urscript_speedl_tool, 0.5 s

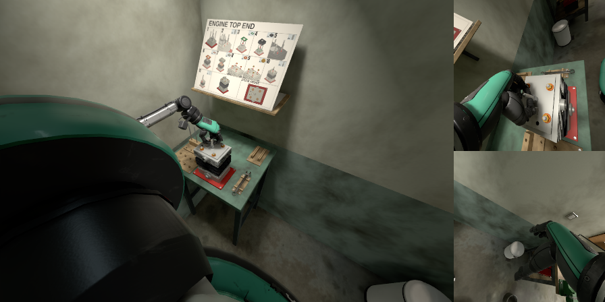R 579 147 -105, 0 100 0, 68 0 73, 96, tips 15 -12 123, 21 106 124, 4 106 125, -13 107 122, -28 104 102. L -67 474 519, 0 100 0, -100 0 -2, 0, tips 18 -35 106, 19 -55 108, 6 -45 63, -10 -43 56, -22 -42 51. Base. Head 43 45. Camera 679, 0 71 71, 100 0 0

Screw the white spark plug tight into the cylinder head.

speedl(in_tool([0.000, 0.000, 0.000, 0.00, 0.00, 0.00]), a=5) # right
rq_move(0) # right
set_thumb([0.000, 0.000, 0.000]) # right
set_index([0.000, 0.000, 0.000]) # right
set_middle([0.000, 0.000, 0.000]) # right
set_ring([0.000, 0.000, 0.000]) # right
set_little([0.000, 0.000, 0.000]) # right
speedl(in_tool([0.002, -0.002, -0.002, 0.01, 0.00, 1.51]), a=5) # left
rq_move(255) # left
set_thumb([0.000, 0.000, 0.000]) # left
set_index([0.000, 0.000, 0.000]) # left
set_middle([0.000, 0.000, 0.000]) # left
set_ring([0.000, 0.000, 0.000]) # left
set_little([0.000, 0.000, 0.000]) # left
set_base([0.000, 0.000, 0.000])
set_head([0.00, 0.00])
